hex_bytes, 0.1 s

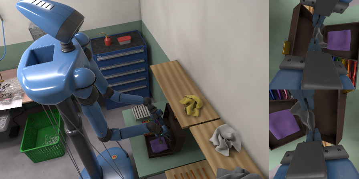R 135 1284 920, 55 80 24, 80 -59 10, 8. L 111 1264 1005, 54 64 -55, -80 59 -10, 3. Base. Camera 1463, -6 66 75, 100 9 0

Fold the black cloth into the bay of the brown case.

7F380782D800800800E937F080081C800800800FFF800800800
